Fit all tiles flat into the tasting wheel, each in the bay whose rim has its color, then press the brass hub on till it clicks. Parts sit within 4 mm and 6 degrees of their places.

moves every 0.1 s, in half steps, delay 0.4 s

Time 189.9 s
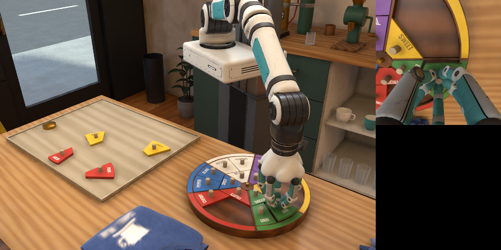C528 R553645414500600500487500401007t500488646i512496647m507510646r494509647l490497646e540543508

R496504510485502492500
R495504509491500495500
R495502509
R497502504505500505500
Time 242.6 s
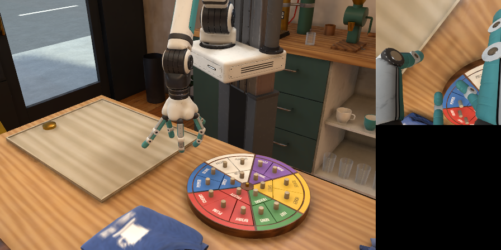C528 R490636477501600499560499420074t500448647i612464630m525534647r475534647l391465633e511497542

R386500559502502502500t500503500
R386498559502504502500t500505499i502499498m498497499r502497499l497499497
R386498559t500501500i504499496m500501500r500501500l496498496
R386498559500502502500t500501500i502499498r500501500l498499498
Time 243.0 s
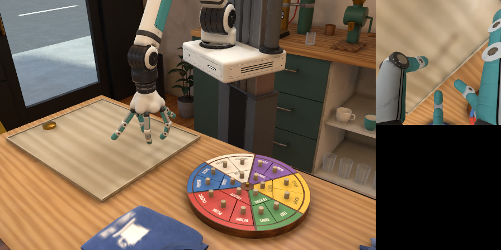C528 R464637490501600499558499419064t500459647i612464630m523531647r477532647l391465633e499497547

R387500561i504499496m501502500
R386500559500502502500l496499496
R386500559i504499496l496499496
R387500559500502500500
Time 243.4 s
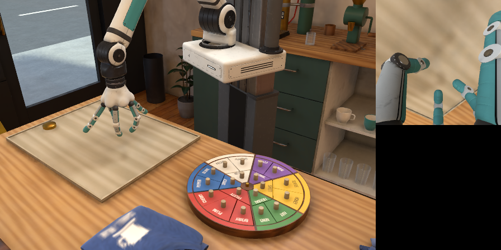C528 R439637503501600500557500418057t500462646i609465633m521529646r479529646l391465633e488500553

R387500561
R385502561502502502500l497499498
R386504559502504502500
R390506558l497499497
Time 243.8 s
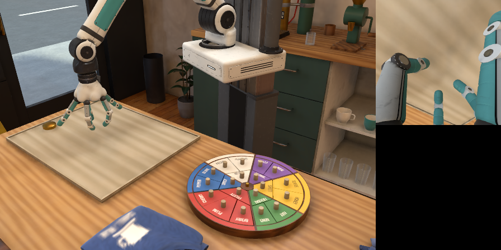C528 R414637515501600499556499417060t500462646i609465633m522531646r478531647l390464632e476505558

R392510558500502502500l498499498
R403514552
R423518541500502502500
R447516528
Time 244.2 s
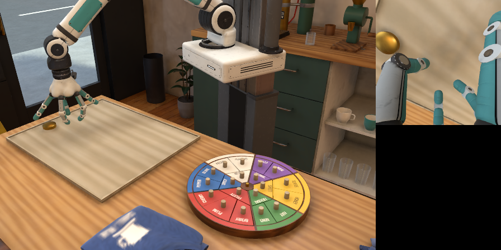C528 R389638528501600500554500416060t500462646i609465633m522531646r478531647l389464631e463515563

R471512516
R489506508
R497502504
hold
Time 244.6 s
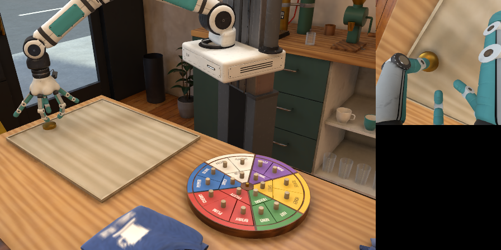C528 R367641539501600500553499415060t500462646i609465633m522531646r478531647l387463629e452529568

hold
hold
hold
R504498501
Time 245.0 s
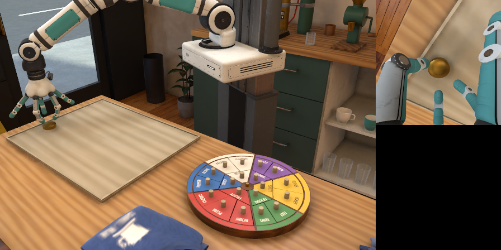C528 R363643541500600500553500415060t500462646i609465633m522531646r478531647l387463629e450534569

hold
R504498501
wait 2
R500506502
R500516502
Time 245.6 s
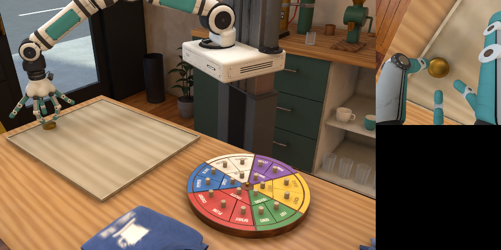C528 R363644541500600500553500415060t500462646i609465633m522531646r478531647l387463629e450534568

R502528502
R502534502
R502530502
R502520502
R502512500
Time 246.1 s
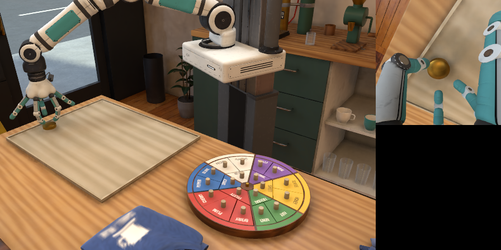C528 R363645541500600500553500415060t500462646i609465633m522531646r478531647l387463629e449535568

Rt500501500m500499500r501498500
R500500500t500505500m498496500r503495500
Rt500508500m495493500r505493500
R502498502t500510500m494492500r503496500
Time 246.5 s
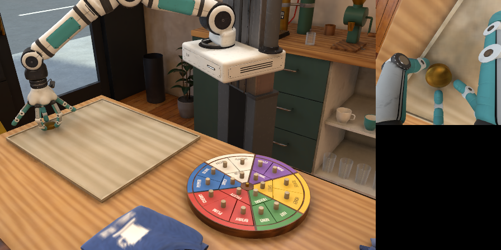C528 R363652541500600500553500415060t500462646i609465633m522531646r478531647l387463629e448539568

Rt500505500m497496500r503496500
Rt500502499r501498499l501500501
Rt500507496i502499498m496494497r505493497l503501503
Rt500514493i498500501m493489494r508489494l506502505
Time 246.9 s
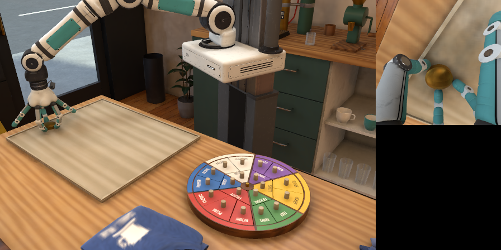C528 R363653541500600500553500415052t500466646i609465633m521528646r480527647l387463629e448539568

R502496502t500516493i495501504m492488494r509488494l507502506
R502482502i494502505m492488494l506502505
R502468500i496501503l506502505
R506454499i498501502l506502505
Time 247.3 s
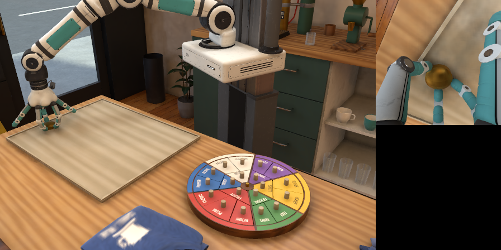C528 R363653541500600500553500415046t500469646i609465633m518526647r482525647l387463629e448539568

R515450494i498501501l506502504
R533454485l505502504
R553464472
R578474455l504501502
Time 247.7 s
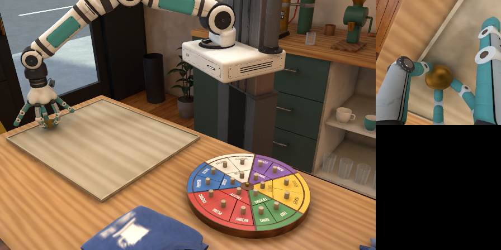C528 R363650541500600500553500415043t500470646i602467639m518525646r483524646l395466636e449537568

R598484442500502500500l501500500
R611492436
R613496435l502501501
R615498435l505502503
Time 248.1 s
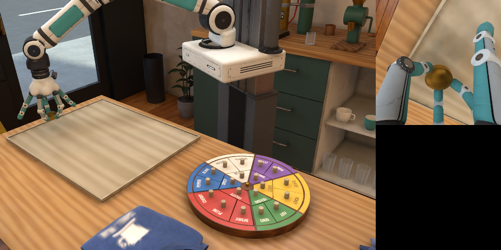C528 R370641538500600500553500415043t500470646i596469642m518525646r483524646l400468640e454527567

R615498437500502498500
R615498437
R615498435
R615498435498502498500
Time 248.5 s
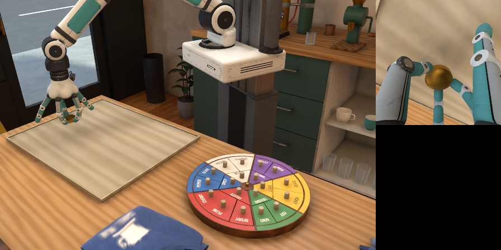C528 R393639524499600500552500415043t500470646i595469643m518525646r483524646l402468641e465514561

R613498437
R613498437
R615496437
R613496435500502500500
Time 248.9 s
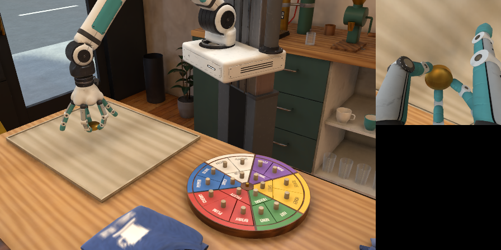C528 R418639509500600500551501414043t500470646i595469643m518525646r483524646l407470644e477506554

R613498435
R613498437
R613498437498500498500
R613498437498502498500
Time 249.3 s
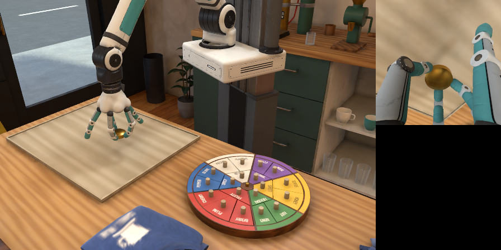C528 R446639493500600500550500414043t500470646i595469643m518525646r483524646l407470644e492502546

R615498437
R615496435
R613498435m493487494r507489495l501500500
R613498435498502500500
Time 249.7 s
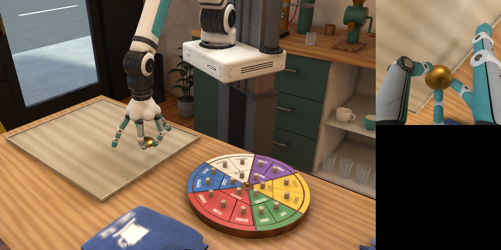C528 R467639480500600500550501413043t500470646i595469643m518525646r483524646l407470644e500501541

R613500437
R613500437t500515493l502501501
R613504437
R609506438498502498500
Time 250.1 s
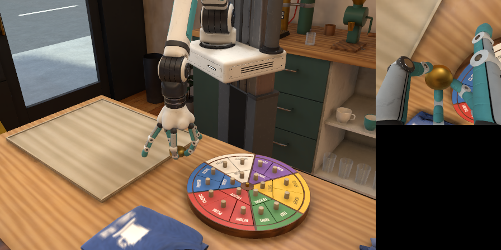C528 R492639465500600500549500413043t500470646i595469643m518525646r483524646l408470644e512503534

R602508443
R584512454
R564514467
R538510480
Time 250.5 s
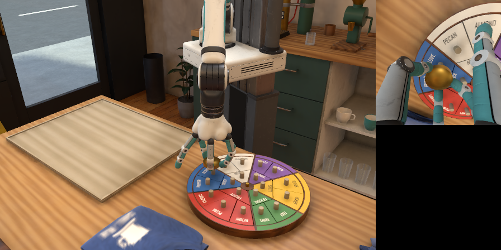C528 R517640450499600500548500412043t500470646i595469643m518524646r483524646l409470645e523509527

R517506493
R504502499
hold
hold
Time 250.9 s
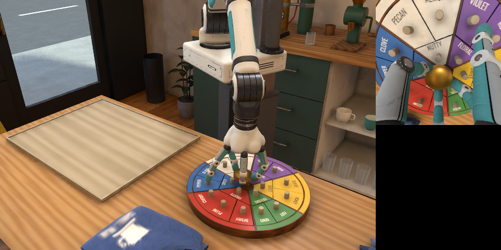C528 R536643439500600500547500412043t500470646i595469643m518524646r483524646l410471645e532517520

hold
hold
hold
R497498504
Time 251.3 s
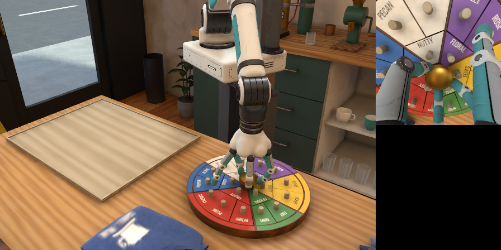C528 R538644438500600500547499412043t500470646i595469643m518524646r483524646l410471645e533518519

hold
R499496504
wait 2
R500502502
R498506502502500502500
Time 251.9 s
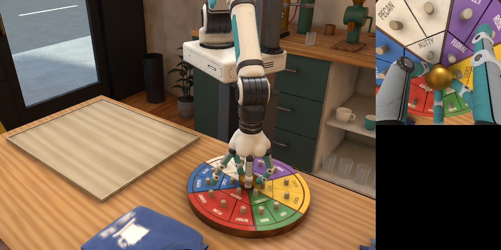C528 R538644438500600500547499412043t500470646i595469643m518524646r483524646l410471645e533518519

R498506502
R502506502
R502506502
R500506502
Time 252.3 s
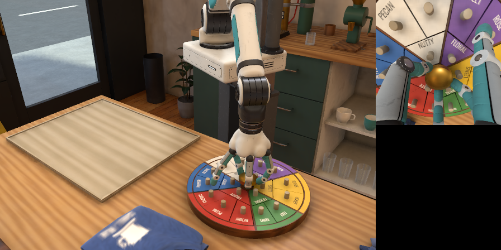C528 R538644438500600500547500412043t500470646i595469643m518524646r483524646l410471645e533518519

R500506502
R500506502
R500506502
hold
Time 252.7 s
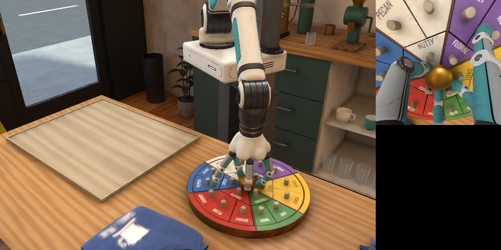C528 R538646438499600500547501412043t500470646i595469643m518524646r483524646l410471645e533520518

R501500504
hold
R500498502
R500498502
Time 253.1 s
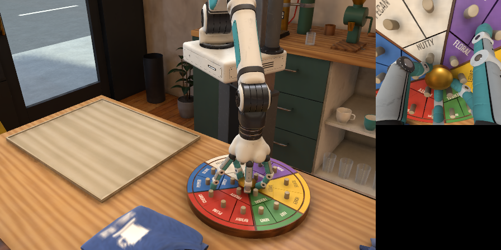C528 R538648438499600500547501412043t500470646i595469643m518524646r483523646l410471645e533521518

Rt500512495i504499498m494491496r505493497l501500500
Rt500504499i501500499m498497499r502497499
Rt500499500i499500500m500501500r499500500l499500500
Ri499500501l499500500
Rt500499500m501500500r500501500
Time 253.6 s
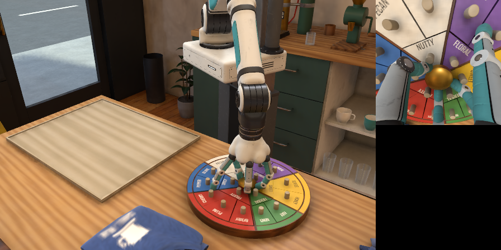C528 R538648438499600500547501412043t500470646i595469643m518524646r483523646l410471645e533521518

Rm501500500r500501500
Rt500499500i502499499m501501500r499502500l496499498
Ri503499498
Rt500499500
